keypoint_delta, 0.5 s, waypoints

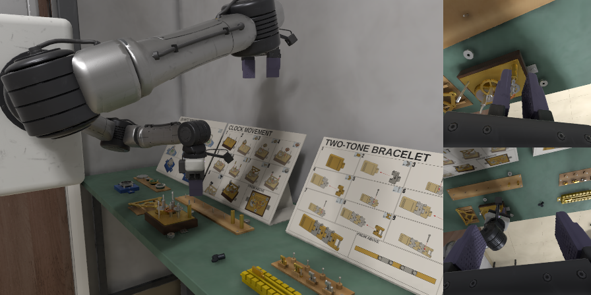R 108 -27 1021, 0 100 0, 54 0 -84, 94. L -81 312 1032, 0 100 0, 3 0 -100, 18. Base. Camera 424, 0 17 98, 100 2 0

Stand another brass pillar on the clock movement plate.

R501500500 L602536495494500493505500510 B500500500
